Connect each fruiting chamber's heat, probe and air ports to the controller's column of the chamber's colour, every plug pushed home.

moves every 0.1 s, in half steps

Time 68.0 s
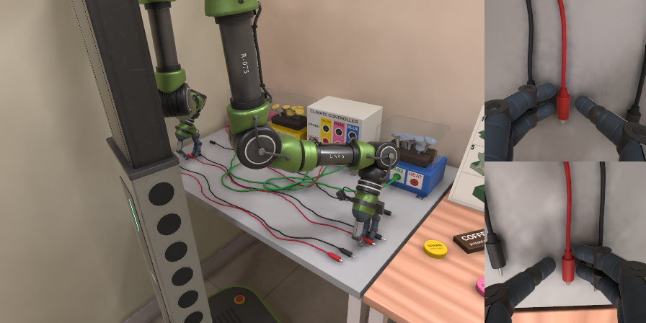C530 R569673432504600500565497576020t500481645i512518647m488518647e500588424 L429673576500600505423503436021t500519645i512481647m488481647e440587504

Rt500499501 Lt500501501
hold
Rt500501501i500498500m500498500 Lt500499501i500502500m500503500
Rt500504501i500495500m500495500 Lt500496501i500505500m500505500
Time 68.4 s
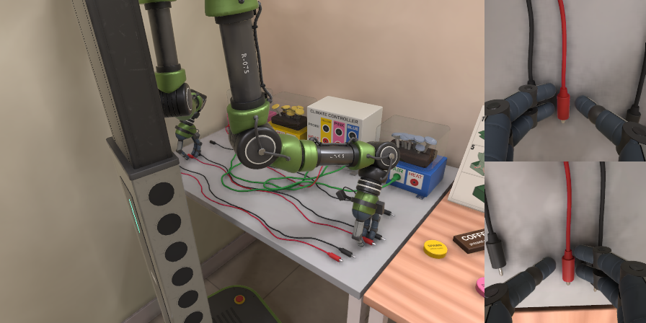C530 R569673432504600500565497576019t500481645i512518647m488518647e500588424 L429673576500600504423503436020t500519645i512482647m488482647e440587504

Lm500505500
Rt500505500i500495500m500495500 L500504500t500495500i500505500m500505500
Rt500506500i500495500m500495500 Lt500494500i500505500m500504500
Rt500508497i500495498m500495498 Lt500495498i500503499m500504499
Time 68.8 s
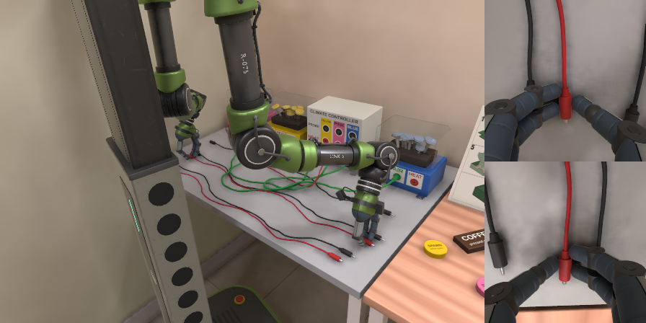C530 R569673431504600500565498576010t500485646i512512647m488512647e500588424 L429673576500600504423503436011t500515646i512488647m488488647e440587504

Rt500515493i500489495m500489495 Lt500488495i500508497m500509496
Rt500521489i500484493m500484493 Lt500481491i500514494m500515494
Rm500484493 Lt500480490i500516493m500517493
Ri500485493 Lt500480490m500516493
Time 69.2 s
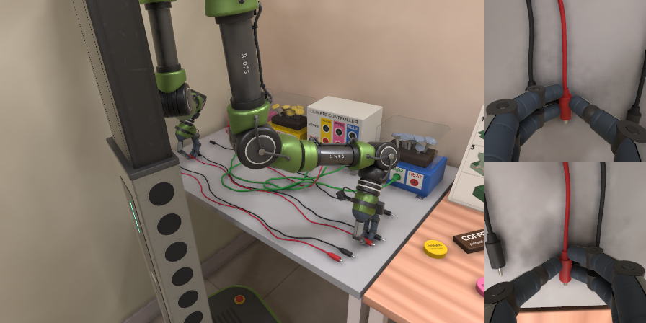C530 R569673432504600500565497576005t500488644i512511646m488511646e499589424 L429673576500600505423503436006t500512644i512490646m488489646e440587504

hold
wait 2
R502484502 L502486502
R505464507502498498500 L505466505500502500500
R516440519503490493500 L518440517500510498500
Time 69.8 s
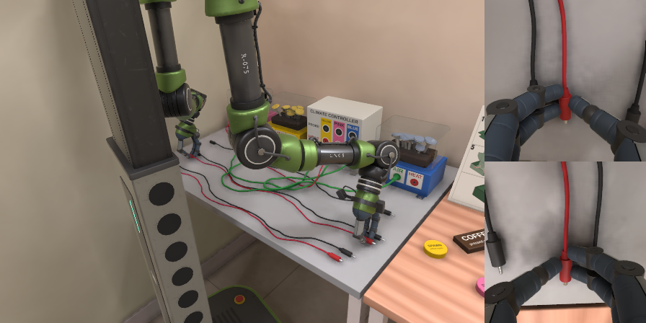C530 R570671432505600500565497576005t500488644i512510646m488511646e499589424 L429671576500600505423503436006t500512644i512490646m488489646e440587503

R527424533504478491500 L532424528500522498500
R546424556504466489500 L552424545501534496500
R559434580504458491500 L569436558501542496500
R566448599503452495500 L579452562501546496500
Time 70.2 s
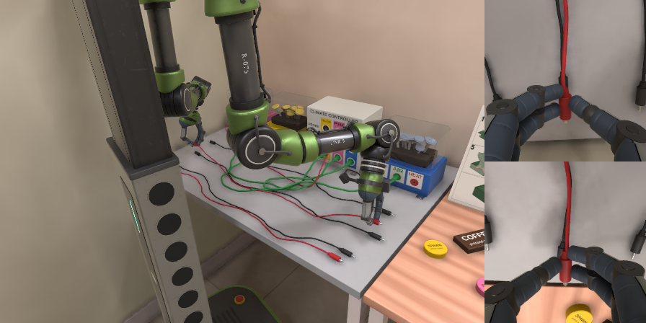C530 R575661438509600503555493583005t500488644i512510646m488511646e500589425 L435661581502600505416504446006t500512644i512490646m488489646e439588505

R567460611502450502500 L585466561501548496500
R554470618499450504500 L588478554501550496500
R536472621499450504500 L588486544501550496500
R515472617501450504500 L588490532501550496500
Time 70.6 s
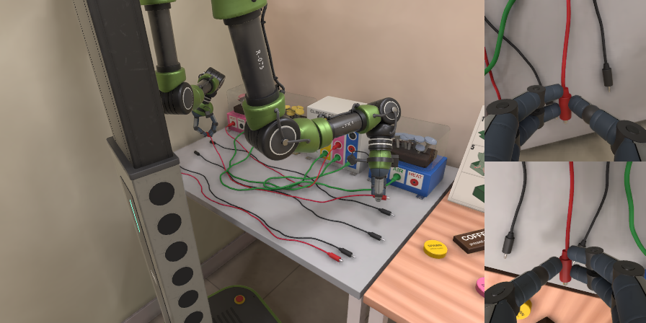C530 R585655458507600505528493596005t500488644i512510646m488511646e511587431 L451656591505600504404506473006t500512644i512490646m488489646e439588512

R496472613500450502500 L587492519501550496500
R481472608502450502500 L587492507501550494500
R470472606502450500500 L587494497501550494500
R463472601502450500500 L587496487501550494500
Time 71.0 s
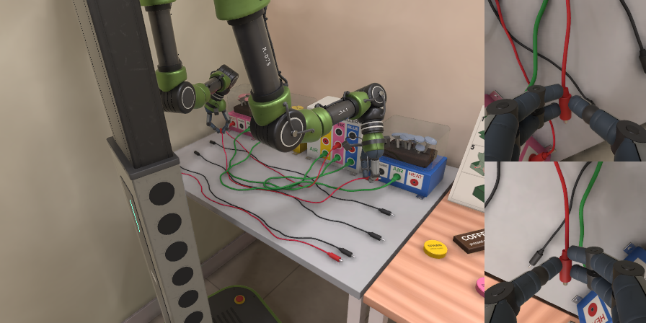C530 R584650476504600507501493600005t500488644i512510646m488511646e514586437 L465655594508600502400508500006t500512644i512490646m488489646e439588515

R458474598502450500500 L588496481501548496500
R454474595504450499500 L586496473501548496500
R450476596504450499500 L586496469501550496500
R448476596504450499500 L586496463501550494500
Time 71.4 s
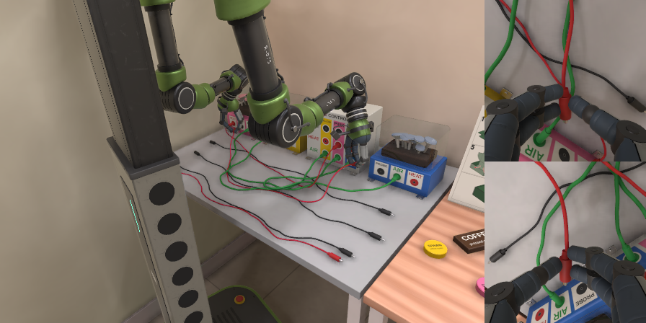C530 R578647490503600509477492597005t500488644i512510646m488511646e512586440 L477654591510599501403510524006t500512644i512490646m488489646e439588516

R444478599504450499500 L586498461501550494500
R443480603504450499500 L590498458501548496500
R440484608504450499500 L593500457501548496500
R435492613504450499500 L599504452499550496500
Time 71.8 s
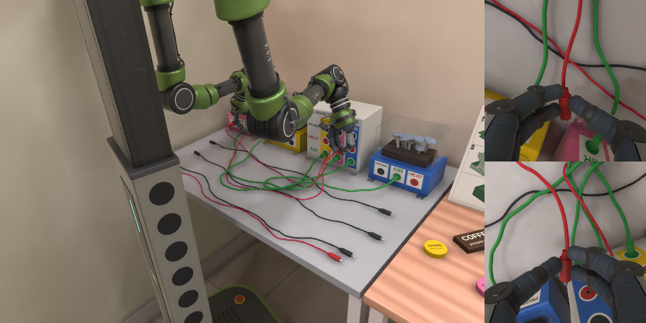C530 R568643508500599511448491585005t500488644i512510646m488511646e511585445 L493654584512599498415512552006t500512644i512490646m488489646e439588517

R431502618504450499500 L602512449499550494500
R435520613504456499500 L600528450499546494500
R443534603502462500500 L593542455501540496500
R461544579502474502500 L575548469501528496500
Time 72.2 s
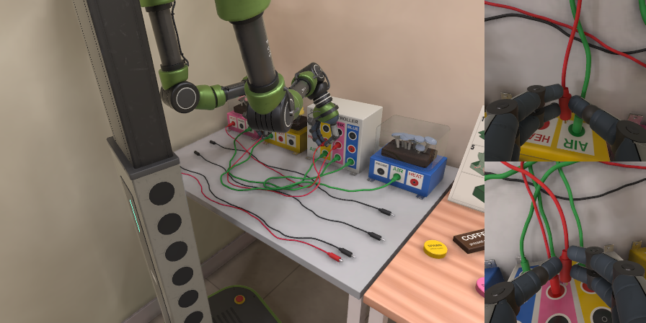C530 R559645527498599512428491569005t500488644i512510646m488511646e511583454 L509658577513599494432513572006t500512644i512490646m488489646e442589520

R479544557 L556546483
R492532532 L533532491500506498500
hold
hold
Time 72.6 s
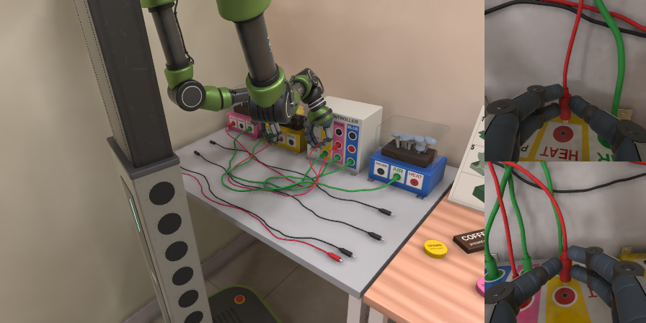C530 R556651534497599512424490564005t500488644i512510646m488511646e512580460 L517664575514599494437514576006t500512644i512490646m488489646e447588522

hold
hold
hold
hold
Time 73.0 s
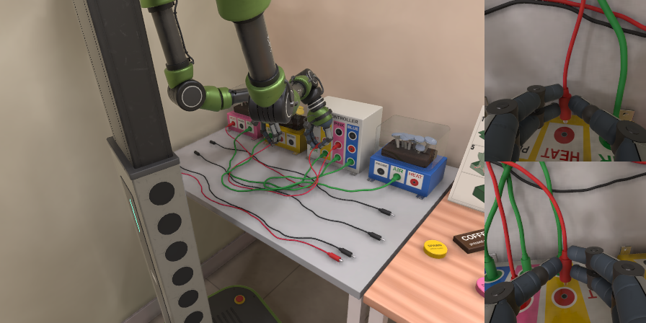C530 R556651534497599512424489564005t500488644i512510646m488511646e512580460 L517664574514599493437514576006t500512644i512490646m488489646e447588522

hold
hold
R499498496
hold
hold
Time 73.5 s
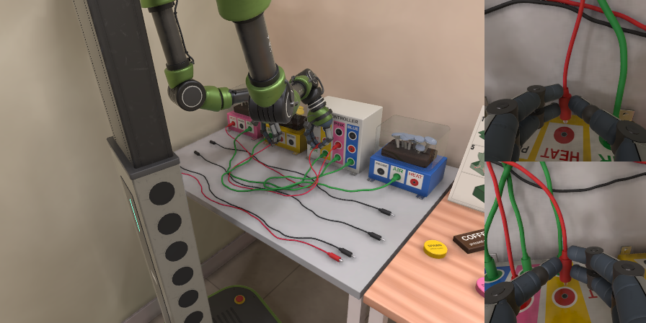C530 R556651534497599512424489564005t500488644i512510646m488511646e512580460 L517664574514599493437514576006t500512644i512490646m488489646e447588522

hold
R507500503 L507500505500504500500
R514500509502498498500 L514500511502506500500
R519498515 L520500517502506498500
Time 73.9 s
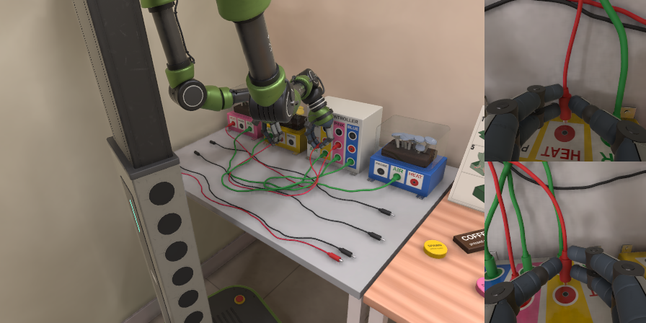C530 R557652535497599513424490564005t500488644i512510646m488511646e512580460 L518664576514599493438514577006t500512644i512490646m488489646e448588523

R519498515 L520498517
R517498513 L515498515
R512498510 L512498510
R510498508 L510498508
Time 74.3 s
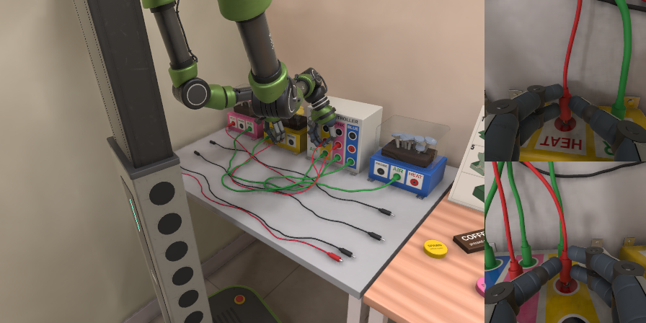C530 R560652538497599513424490564005t500488644i512510646m488511646e514578463 L520664578514599493439514578006t500512644i512490646m488489646e450588524

R507498507 L507498507
R507498507 L510496508
R510496510 L512496510
R513496512 L514496511
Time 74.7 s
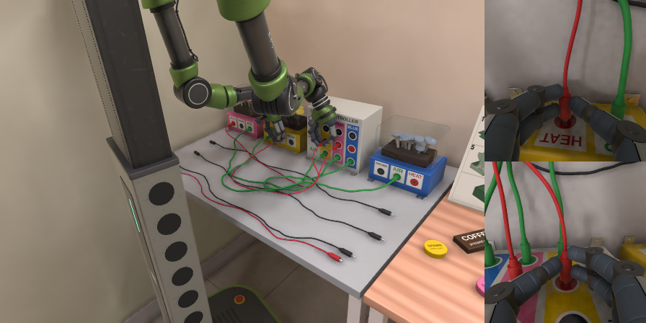C530 R561651538497599513424490564005t500489644i512510646m488512646e515577465 L521664579514599493439514578006t500512644i512490646m488489646e452588525

R515496513 L515496513
R517496515 L517496515
R517496515502500498500 L520496517
R515496515 L522496518504500497500
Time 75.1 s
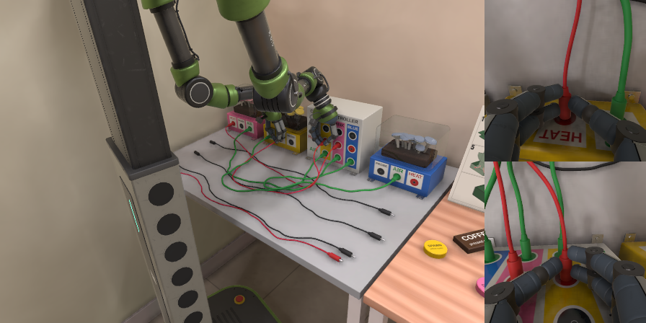C530 R562651539497599512423490564005t500489644i512511646m488512646e516576467 L522664580514599493439514578006t500511644i512489646m488489646e453587526

R517496515 L520496517
R517498515 L517498515
R515498513
R510500508 L510498508502500498500
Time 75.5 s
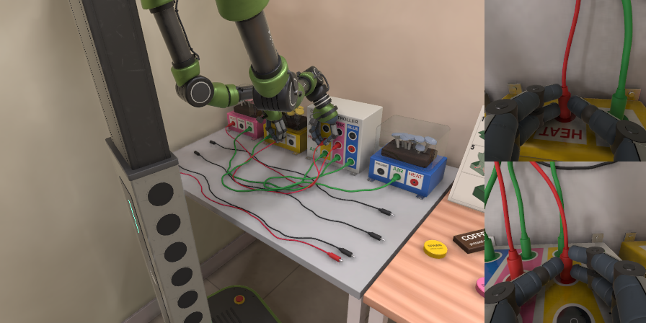C530 R562651539497599512423490563005t500490643i512511646m488512646e517575468 L522664580514599493439514578005t500511643i512489646m488489646e454587527

R502500502502502500500 L502500502
R500500498 L500500498500500500500
R497500495 L497500495
hold
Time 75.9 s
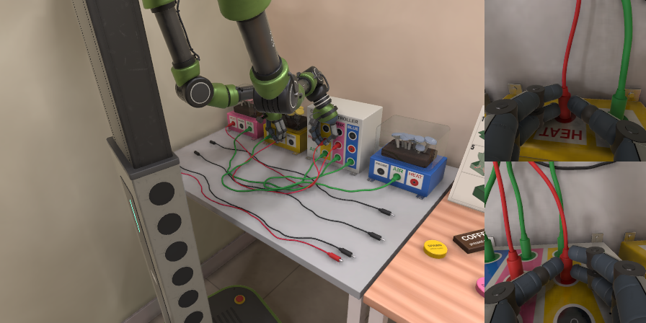C530 R562651539497599513424490564005t500490643i512511646m488512646e516577466 L522664580514599493439514578005t500511643i512489646m488489646e453587526

hold
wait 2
R500500498t500515493i500486495m500486494 Lt500484492i500513494m500514493
R500496498t500506497i500495497m500494497 L500496498t500494497i500505497m500506497
R498480492t500495501i500504500m500503500 L494480499t500505501i500496500m500496500
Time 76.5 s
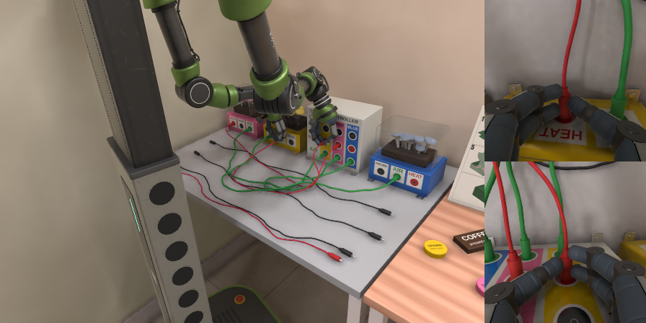C530 R562651539497599513424490564006t500489643i512512646m488512646e516577465 L522664580514599493439514578007t500512644i512488646m488488646e453587526

R496462480500502500500t500491502i500507500m500506500 L482460500t500508502i500493501m500493500
R492448451500508500500t500490502i500508501m500507500 L449446502500492500500t500509502i500492501m500492500
R486446417500516500500t500494502i500505501m500505501 L417444502500482502500i500495501m500495501
R480460388498528500500 L386456502500470502500t500502500
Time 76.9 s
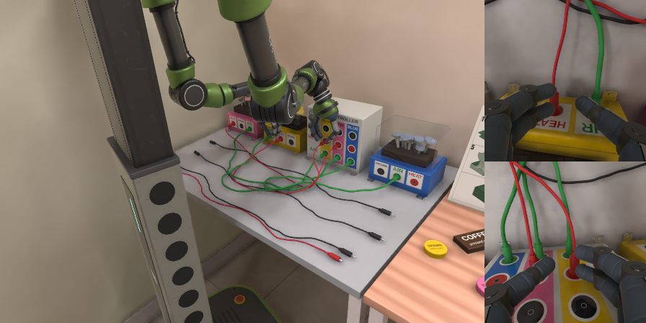C530 R561644531498599513427490568021t500480646i512519646m488518646e513580459 L514656581514599494435514575022t500520645i512481647m488481647e447588523

R478476368498536500500 L370472501501462504500
R478490360498542502500 L361486499499456504500
R478500358498546502500 L363494499499452504500
R480506357500548500500 L369496495499450504500
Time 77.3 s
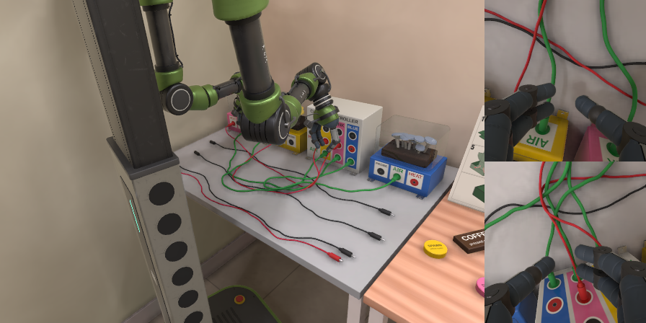C530 R557642510500599513445489583021t500480646i512519646m488519647e507586443 L492654581514599497419513557022t500520645i512481647m488481647e437588515

R480510357504550497500 L374498494499450504500
R478514358505550495500 L380500491499450504500
R478514360507550495500 L383500486499450506500
R478516366507550496500 L385500486501448506500
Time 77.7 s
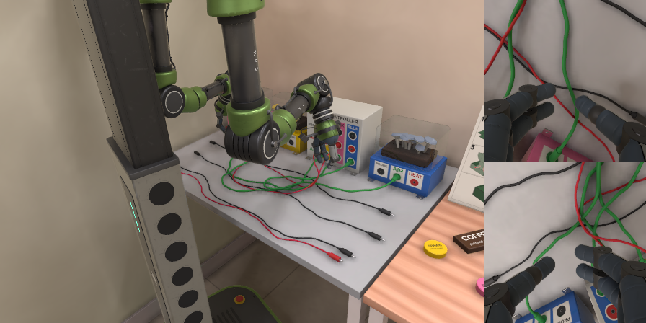C530 R554644488506599515469487594021t500480646i512519646m488519647e499589426 L473654580512599499406512533022t500520645i512481647m488481647e431587507

R481516371507550496500 L389500483501448506500
R482516377506550499500 L391502483499450504500
R482516379504550499500 L393502482499450504500
R481518383502550500500 L390502479499450504500
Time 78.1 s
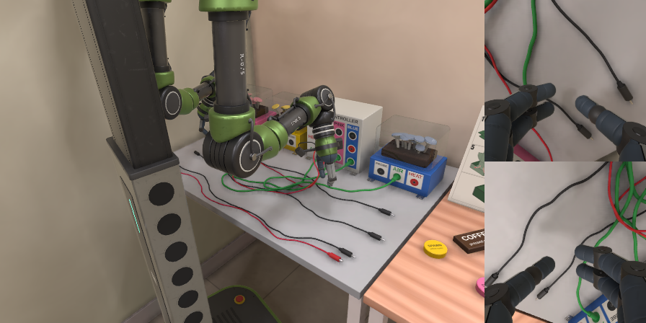C530 R552647468512598516496484599021t500480646i512519646m488519647e488587413 L456654578510599502401510505022t500520645i512481647m488481647e431586499

R481520385498550502500 L389502477499448506500
R482522387496550503500 L389502475499450506500
R482522387495550505500 L389504473499450506500
R484524389495550507500 L386506470499450504500
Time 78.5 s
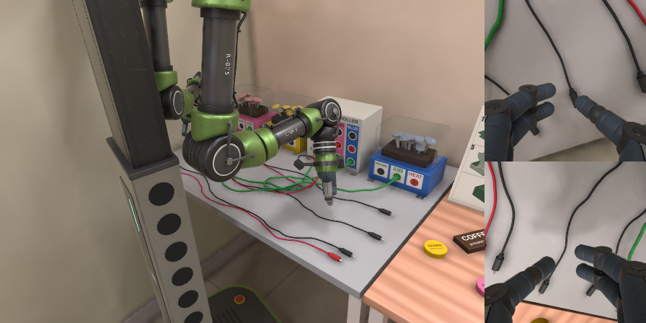C530 R549650452514598512520485597021t500480646i512519646m488519647e478585408 L440655574507600504402508481022t500520645i512481647m488481647e435585493

R484528389494548509500 L384510468499448504500
R485534391492548510500 L379514465499448504500
R485538391490548512500 L376522459499450506500
R485548393490546512500 L377534457499452506500
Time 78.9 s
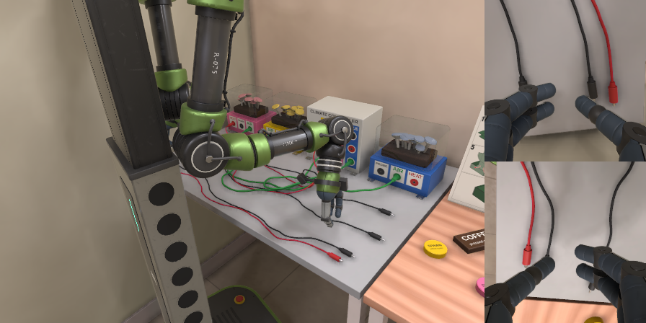C530 R547656432510599505548491587021t500480646i512519646m488519647e471584412 L419657568504600505413506451022t500520645i512481647m488481647e444584491

R486558401493542514500 L386546457499456506500
R489564423494534509500 L410554467499464504500
R491562447497526505500 L438556476499474504500
R494544471 L467542486
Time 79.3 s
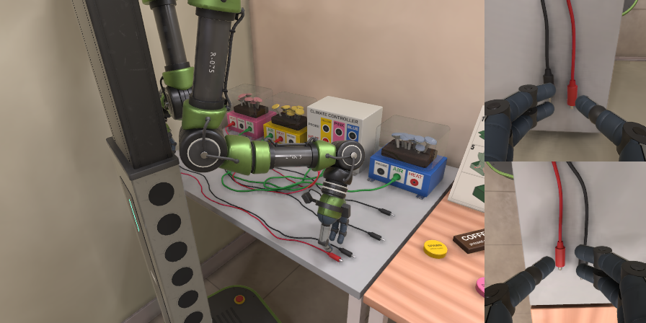C530 R545666420505600501564496577021t500480646i512519646m488519647e471585419 L405666563501600505424504435022t500520645i512481647m488481647e450585495

R497524486498508500500 L484524493500492502500
R499510494
hold
hold
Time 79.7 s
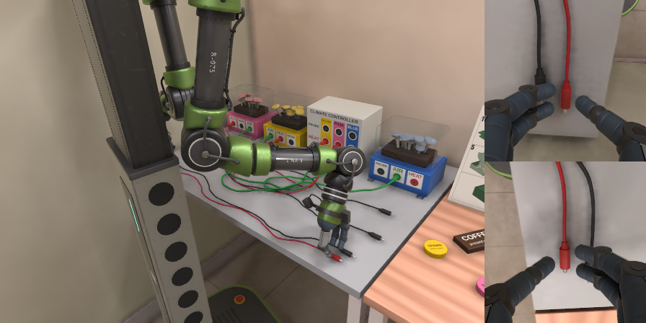C530 R545668419505600500566496575021t500480646i512519646m488519647e472585420 L404668563501600505425504434022t500520645i512481647m488481647e451585497

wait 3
L498500502
R498500500
hold
hold
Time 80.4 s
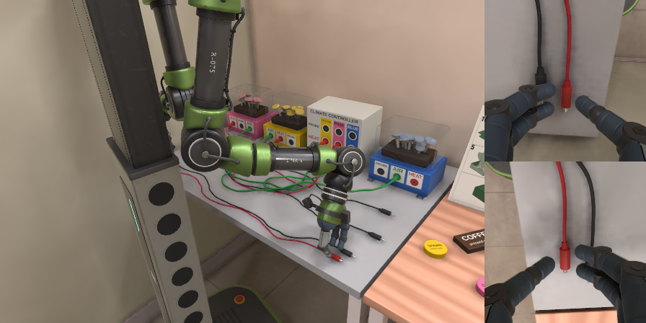C530 R545668419505600500566496575021t500480646i512519646m488519647e472585420 L404668563500600505425504434022t500520645i512481647m488481647e451585497

hold
R498512500 L500514498500504500500
R498524498 L497526496500508500500
R498532498 L497534496
R500530498 L499532496500506500500
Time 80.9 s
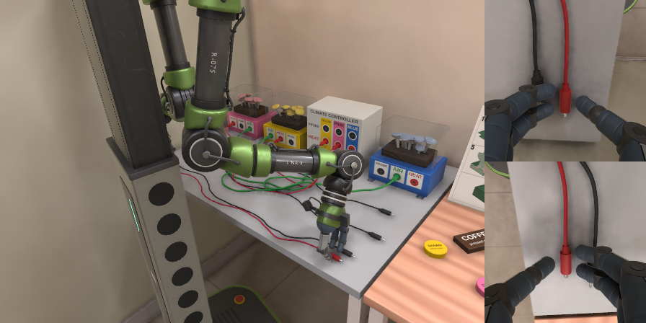C530 R544671419505600500566496575021t500480646i512519646m488519647e473585420 L403671563501600505423504436022t500520645i512481647m488481647e450586497

R500522500
L500512498
hold
Lt500501501
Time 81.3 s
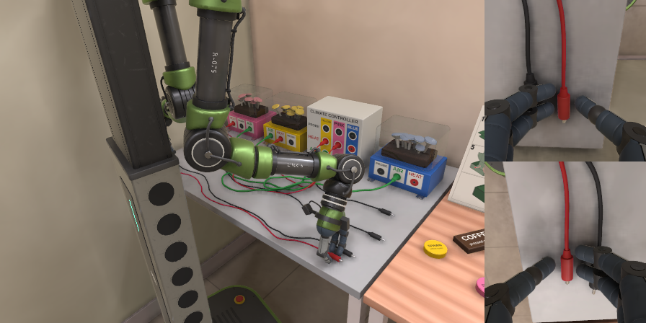C530 R544673419505600500566497575021t500481646i512519646m488519647e474585420 L403673562500600505423504437021t500519645i512481647m488481647e450586498

hold
Rt500499500
hold
Rt500504500i500496500m500495500 Lt500498501i500505500m500505500
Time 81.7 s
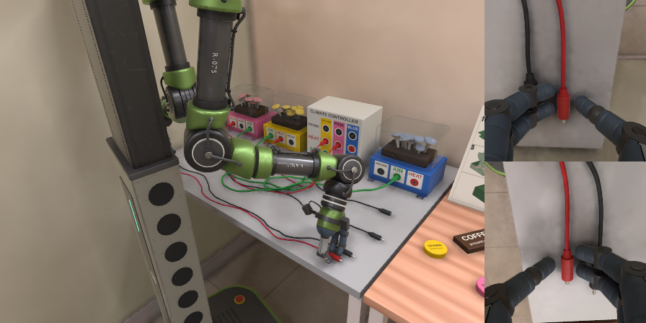C530 R544673419505600500566497575021t500481645i512519646m488518647e474585420 L403673562500600505423503437020t500518645i512481647m488481647e450586498

Lt500497501m500506500
Ri500495500m500494500 Li500505500m500506500
Rt500504500i500495500m500495500 Lt500496500i500505499m500505499
Rt500505500i500495500 Lt500495500i500504500
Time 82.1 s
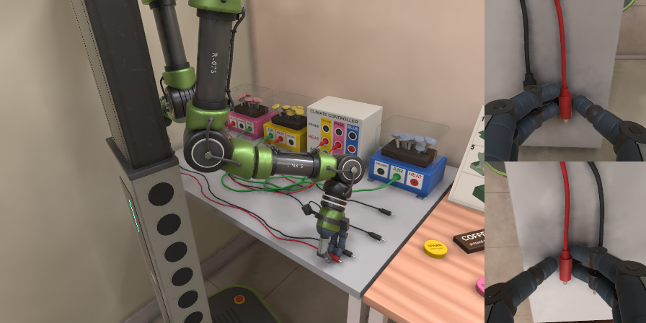C530 R544673419505600500566497575013t500483645i512514646m488513647e474585420 L403673562500600505423503437013t500516645i512486647m488487647e450586498

Lt500496499i500503499m500504499
Rt500503499i500498499m500497499 Lt500488495i500509496m500510496
Rt500510496i500492497m500490496 Lt500481490i500514493m500516493
Rt500518491i500487494m500484493 Lt500480490i500515493m500516493
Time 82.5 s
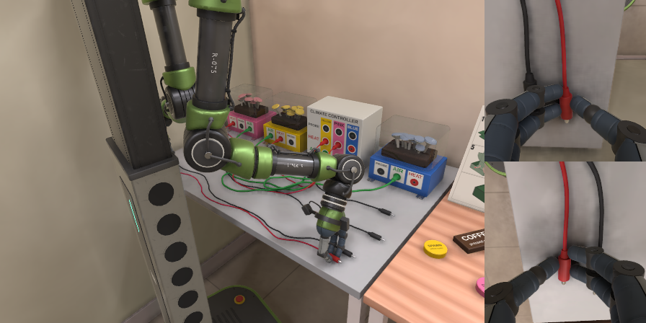C530 R544673419505600500566497575008t500486645i512511646m488511647e474585420 L403673562500600505422503437007t500513644i512490645m488490646e450586498

Rt500520490i500485493m500483492 Lm500516493
Rt500520490i500485493m500483492
hold
hold
R502490502 L505484503
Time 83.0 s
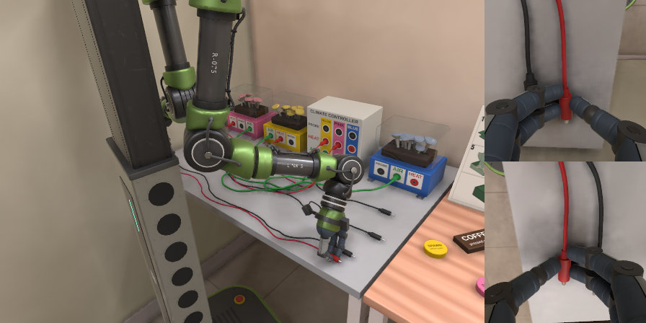C530 R544673419505600500566497575005t500487644i512510646m488510646e474585420 L403673562500600505422504437006t500512644i512490645m488490646e450586498

R505478503 L512462508500502500500
R510460510500496500500 L529438523500506498500
R518448517500490500500 L548422537500512498500
R532442528502480500500 L576426552499520496500
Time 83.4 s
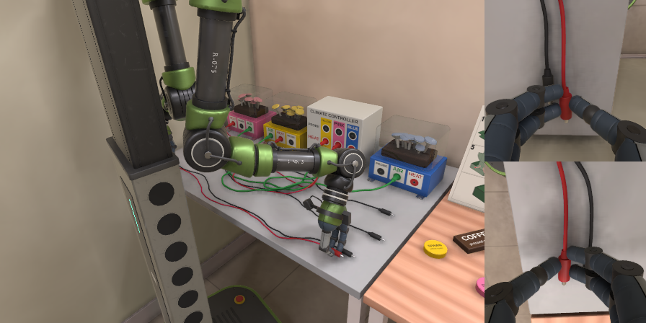C530 R546668420505600500564496576005t500487644i512510646m488510646e473585420 L407665565501600505421504439006t500512644i512490645m488490646e449585496

R544444538502472500500 L598436562501524496500
R552452547502466500500 L620452560501528494500
R557462550502464500500 L632464551501530494500
R557470552502462500500 L643472531501534494500
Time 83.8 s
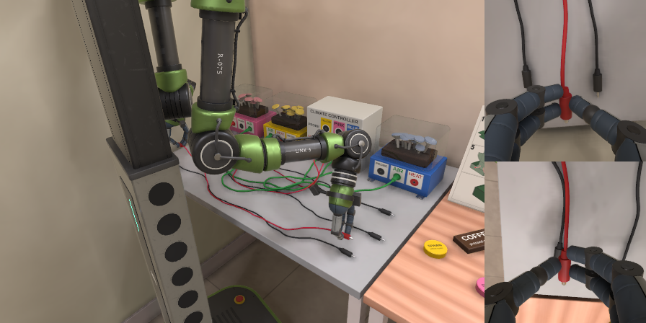C530 R553660427505600502551496586005t500487644i512510646m488510646e478586418 L424656575503600505413505451006t500512644i512490645m488490646e442586496

R559476550502462500500 L647478514501534494500
R556482548502462500500 L649480491500536492500
R554486544502462500500 L646480475502538491500
R551490543504462499500 L643480461504542489500
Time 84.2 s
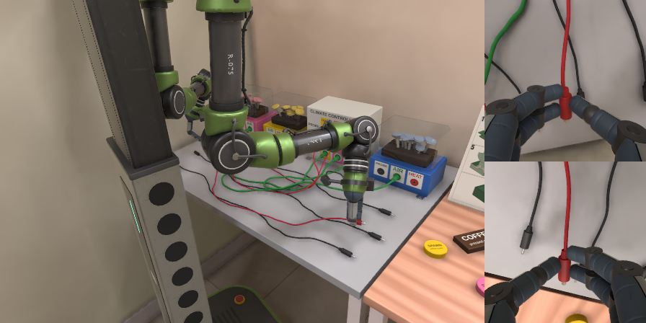C530 R562657435505600504532495595005t500487644i512510646m488510646e485588419 L447653576507600505405508468006t500512644i512490645m488490646e434586497

R549490541504460499500 L642480454506544489500
R549492541504460499500 L640482446507544486500
R549492541502460500500 L639482440507546484500
R549494541502462498500 L636482436507546484500
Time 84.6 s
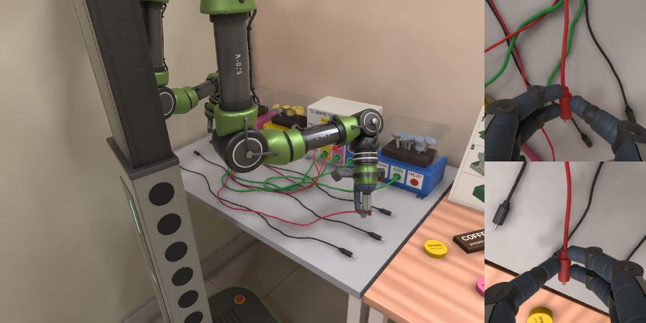C530 R570656441503600506510493599005t500487644i512510646m488510646e492588421 L470650568513599506401514492006t500512644i512490645m488490646e425585500

R549494541502462498500 L634480435505546485500
R549494539502462498500 L634482433503546485500
R549494539502462500500 L634482433503546485500
R549496539502462500500 L635484430501546485500
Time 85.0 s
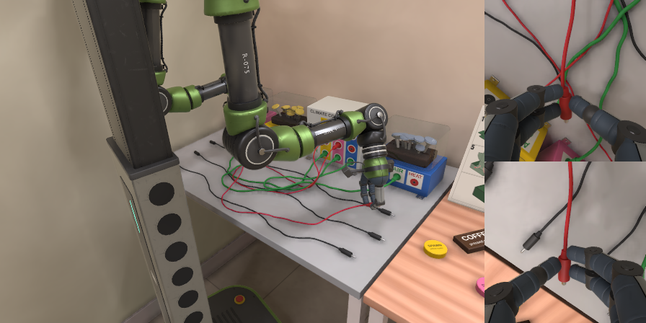C530 R579655448503600508489493599005t500487644i512510646m488510646e498589424 L492647558522598505404520518006t500512644i512490645m488490646e423586508

R549496541504462499500 L635484429501544485500
R551496541504462497500 L633484429500544488500
R551496541504462497500 L632484427500542490500
R551496541502462498500 L632486427501540494500
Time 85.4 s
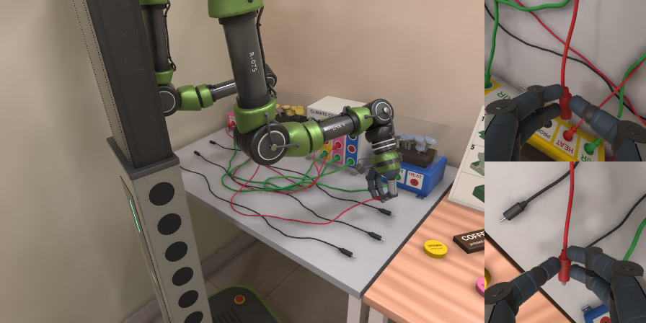C530 R586655454501600509471491595005t500487644i512510646m488510646e504588427 L511645548528596500411525538006t500512644i512490645m488490646e430588516

R551496543502460500500 L632488427499538496500
R554496544502460500500 L632488427500536498500
R556498546502462500500 L632490427498536500500
R558500546502462498500 L632492427498532502500
